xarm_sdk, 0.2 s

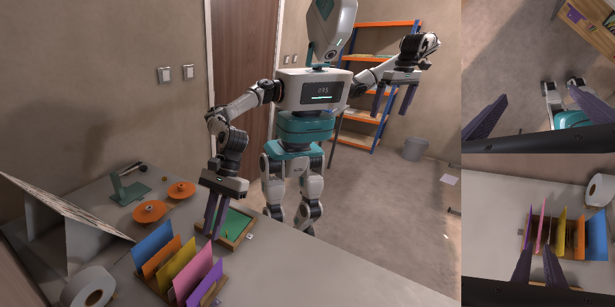R 611 -567 160, 34 -32 -88, -71 -70 -2, 20. L 304 216 350, 0 0 -100, 0 -100 0, 128. Base. Camera 1025 -593 623, -87 17 -47, 19 98 0
right.set_servo_cartesian([611.4, -567.4, 160.1, -178.5, -27.8, -46.1])
right.set_gripper_position(135)
left.set_servo_cartesian([304.1, 216.4, 349.6, 180.0, -0.1, 0.1])
left.set_gripper_position(850)
base.move(0.0, 0.0, 0.0)

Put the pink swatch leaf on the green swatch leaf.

right.set_servo_cartesian([613.0, -572.2, 154.0, -178.3, -28.4, -46.2])
left.set_servo_cartesian([303.9, 216.4, 349.6, 180.0, 0.0, 0.1])
base.move(0.1, 0.0, 0.0)
